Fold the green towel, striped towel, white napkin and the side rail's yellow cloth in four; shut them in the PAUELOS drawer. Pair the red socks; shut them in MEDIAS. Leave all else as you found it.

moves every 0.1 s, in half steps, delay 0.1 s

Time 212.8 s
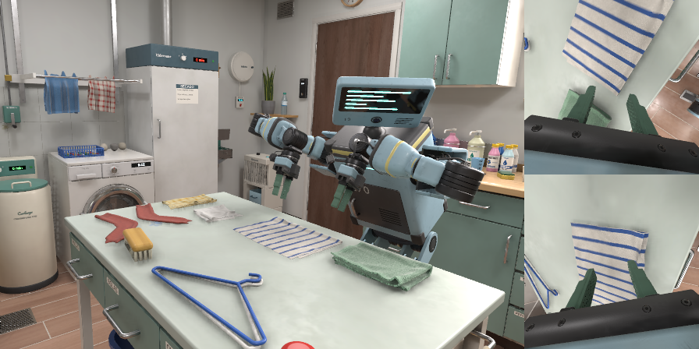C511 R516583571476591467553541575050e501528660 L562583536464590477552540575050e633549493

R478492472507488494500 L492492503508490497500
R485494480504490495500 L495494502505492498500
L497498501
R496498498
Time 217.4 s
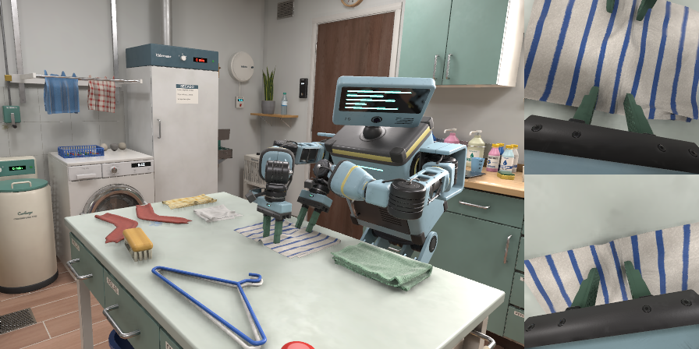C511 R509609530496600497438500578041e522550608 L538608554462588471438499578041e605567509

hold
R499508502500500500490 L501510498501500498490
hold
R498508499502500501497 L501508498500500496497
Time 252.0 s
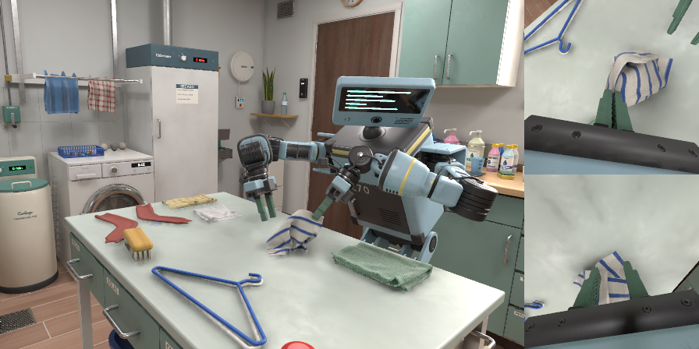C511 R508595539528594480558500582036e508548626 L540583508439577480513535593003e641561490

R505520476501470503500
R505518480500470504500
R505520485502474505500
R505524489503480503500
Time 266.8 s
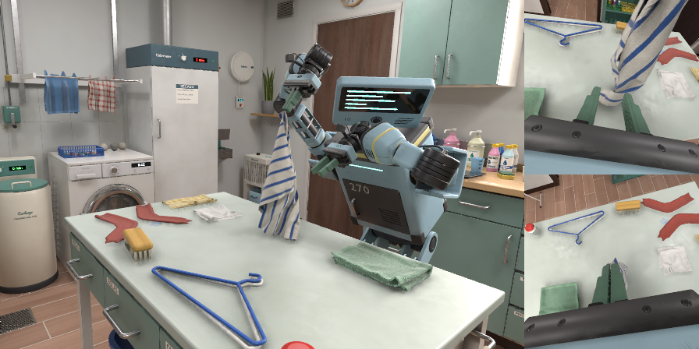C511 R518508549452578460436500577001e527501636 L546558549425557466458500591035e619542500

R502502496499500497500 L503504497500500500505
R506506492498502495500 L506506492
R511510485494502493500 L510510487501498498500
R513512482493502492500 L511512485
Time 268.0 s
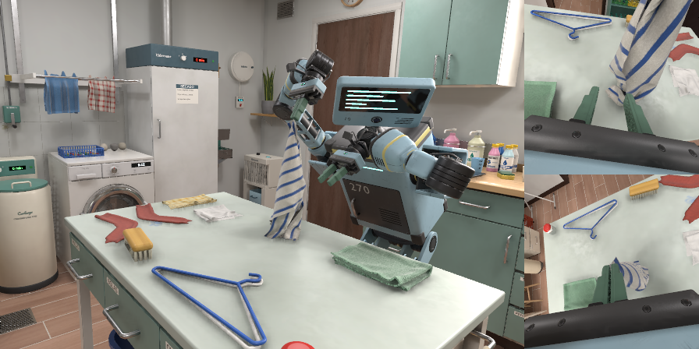C511 R524514540463580452440519578001e525505631 L552564542428560465456500590040e627547495

R513514482493502492500 L510514483502498496500
R515512481491502491500 L512512484e523500493
R514514480492502490500 L514512484501498498500
R513514482493502490500 L512512484501498498500
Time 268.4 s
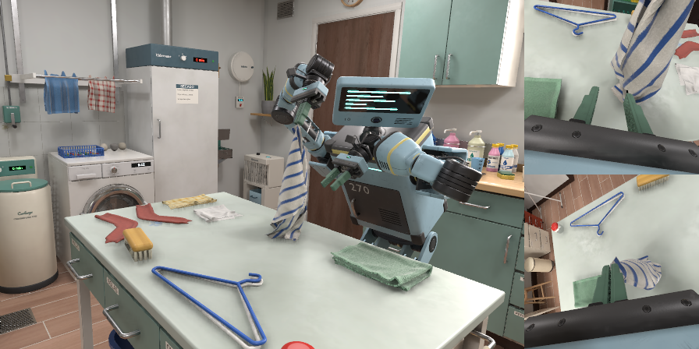C511 R527517535468579447443528577001e524509629 L554567538430562465455500589040e633549493

R513516482493502490500 L512514484
R514514480492500490500 L512512484501498498500
R514514480491500491500 L511512485
R513512482493502492500 L511514485500498496500
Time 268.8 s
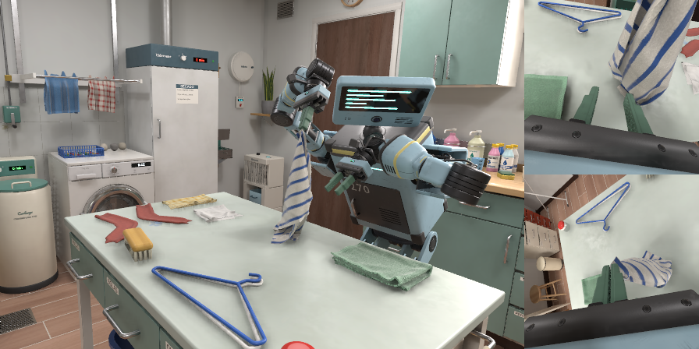C511 R530521531474578443446537576001e523512627 L557570534431563464454500589040e638551492

R511510485494502493500 L510512487
R508508488496500494500 L507508490501500498500
R504504495497500497500
hold
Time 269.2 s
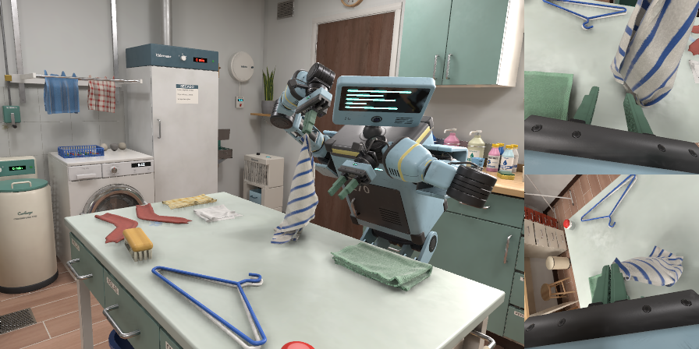C511 R532523528477577441449542575001e522513626 L559572532432564464454500589040e640552491

hold
R500500500
hold
hold
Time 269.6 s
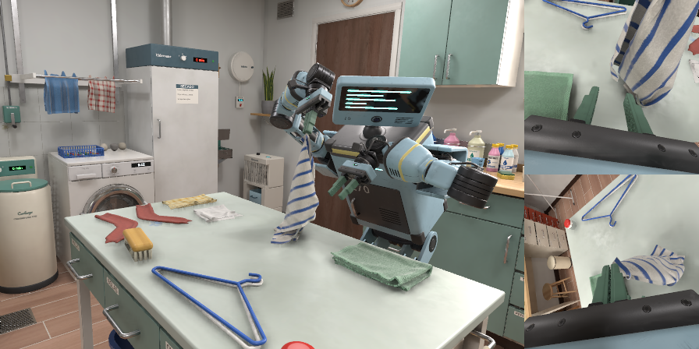C511 R532523528477577441449542575001e522513626 L559572532432564464454500589040e640552491

hold
hold
hold
hold
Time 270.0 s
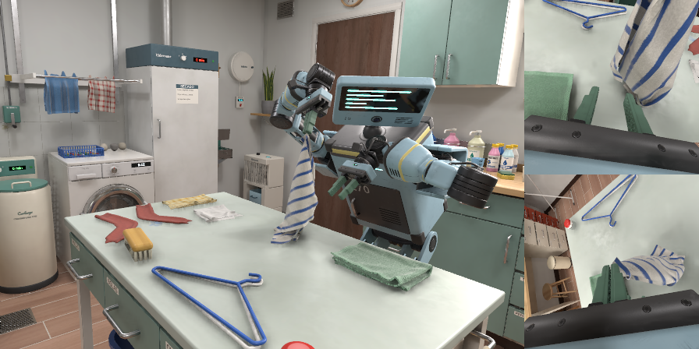C511 R532523528477577441449542575001e522513626 L559572532432564464454500589040e640552491

hold
L497500497499498502490
L493500490498496504500
L489500486497496505500
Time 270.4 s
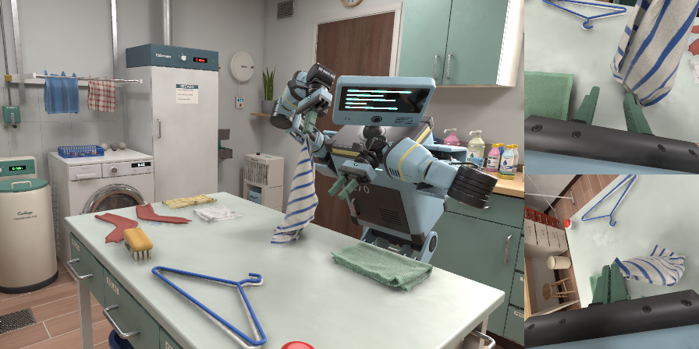C511 R532523528477577441449542575001e522513626 L558572532432564464453500588032e640552491

L487500485497496507500
L485500484497494507500
L483502484497494507500
L483502485497496507500
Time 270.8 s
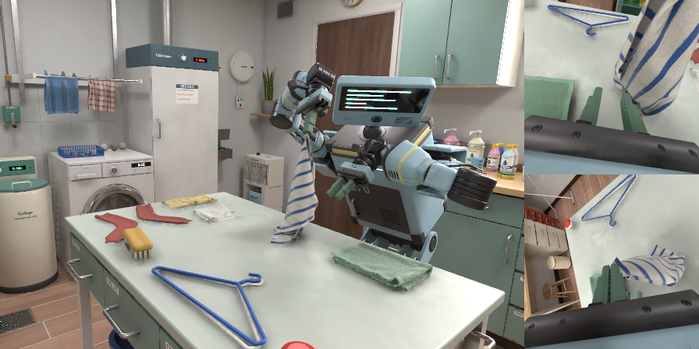C511 R532523528477577441449542575001e522513626 L555572528431559459449500586030e640554491

L484502486497496507500
L484504488
L484506488497500501500
L484508488497500501500
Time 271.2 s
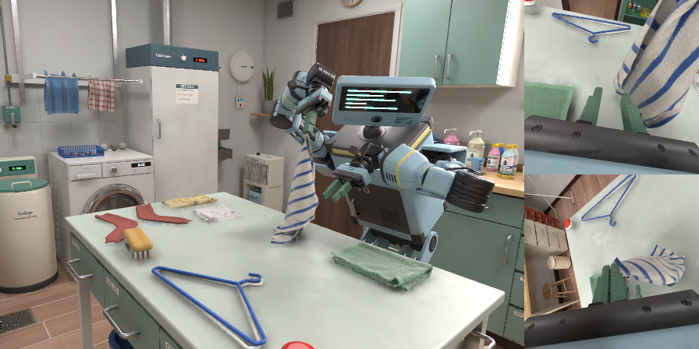C511 R532523528477577441449542575001e522513626 L552572525429556457448500585030e639556491

L485510489
L484510491499500502500e501502498
L484510491
L486510491499500502500
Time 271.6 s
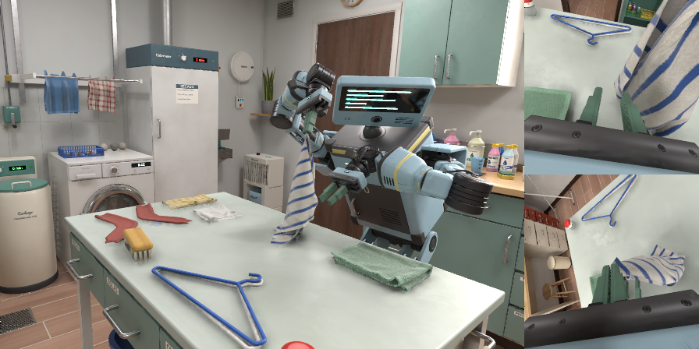C511 R532523528477577441449542575001e522513626 L549574523429555456448500585030e639557491

L486512491499500502500
L484514491499500502500
L486512491499500502500
L488510492
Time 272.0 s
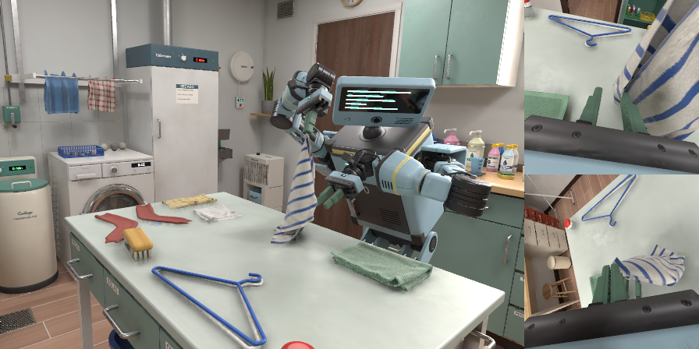C511 R532523528477577441449542575001e522513626 L545577521428553456447500585030e638559491

L491508496
hold
hold
hold
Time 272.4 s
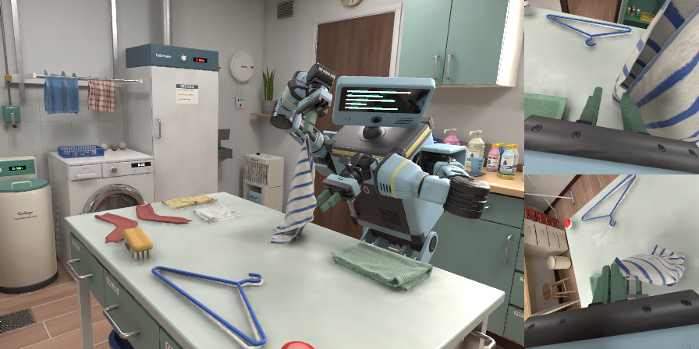C511 R532523528477577441449542575001e522513626 L543579520428553455447500585030e638560491

hold
hold
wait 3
L500500500500500500497
L498504499499500502497
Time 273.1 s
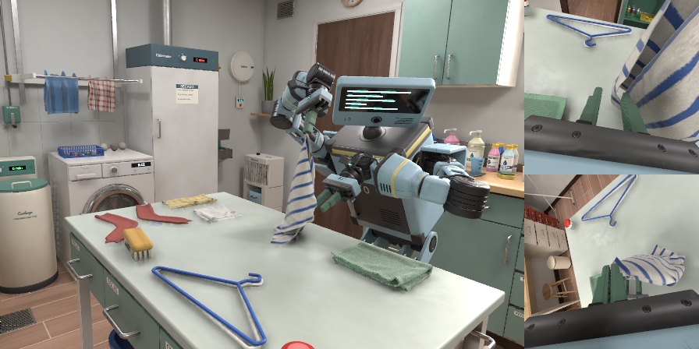C511 R532523528477577441449542575001e522513626 L544579520428553455447500585027e638560491

L497510501
L497518501498500504500
L497522503
L497520503498500504500
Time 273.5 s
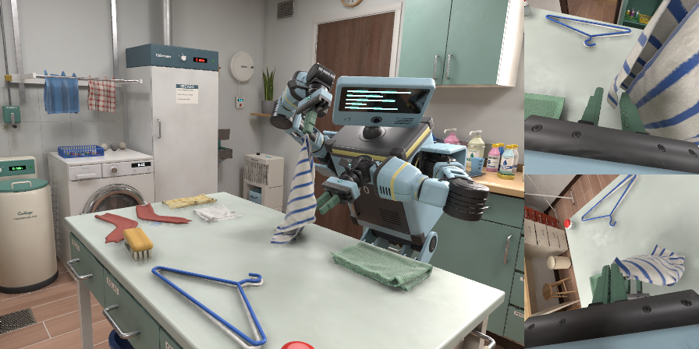C511 R532523528477577441449542575001e522513626 L543582520427551455447500585027e637562491

L497514503
hold
hold
hold
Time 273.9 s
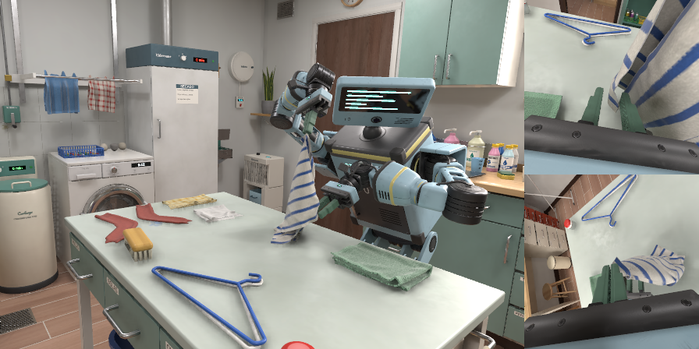C511 R532523528477577441449542575001e522513626 L543584520426550455447500585027e637564492

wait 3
L498500499500500500487
L496502498
L495504497
hold
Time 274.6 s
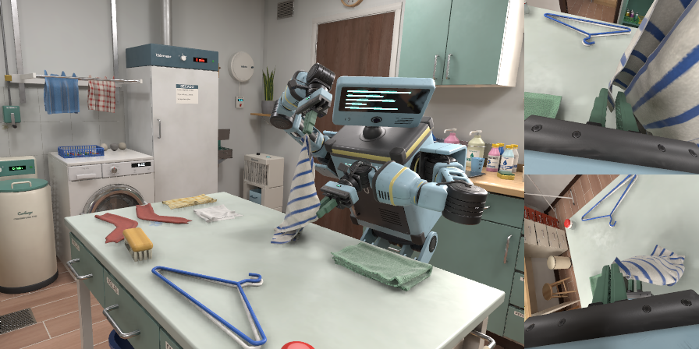C511 R532523528477577441449542575001e522513626 L542584520426550455447500585014e637564492

hold
L500500500498500499486
hold
L500500500500500500500
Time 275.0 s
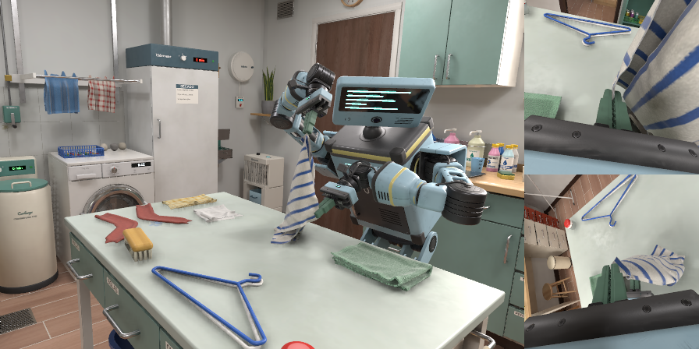C511 R532523528477577441449542575001e522513626 L542584520426550454447500585002e637564492

hold
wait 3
R497494503502500501500 L503492495497504497500
R495488506 L507484490494506493500e513476495
R492482512503500503500 L511472485492510488500
